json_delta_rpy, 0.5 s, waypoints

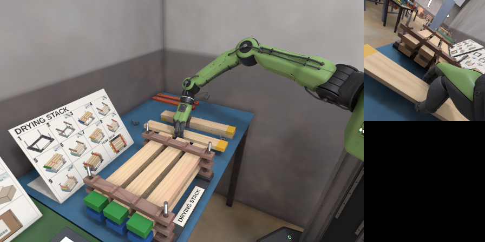R 429 -547 56, 0 2 -100, 79 62 1, 52, tips 15 12 124, 24 79 125, 7 79 125, -10 42 56. Base. Camera 812 216 609, -38 -78 -50, -90 43 3

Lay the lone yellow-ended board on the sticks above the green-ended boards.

{"arm": {"position": {"x": 1.3, "y": -0.6, "z": 63.5}, "rotation": {"roll": 0.5, "pitch": 0.0, "yaw": 0.3}, "grip": 0.39, "thumb": {"thumb_x": 1.9, "thumb_y": 28.2, "thumb_z": -5.8}, "index": {"index_x": -1.7, "index_y": -15.3, "index_z": -2.9}, "middle": {"middle_x": -0.6, "middle_y": -14.4, "middle_z": -3.8}, "ring": {"ring_x": 0.0, "ring_y": 0.2, "ring_z": -0.4}}}
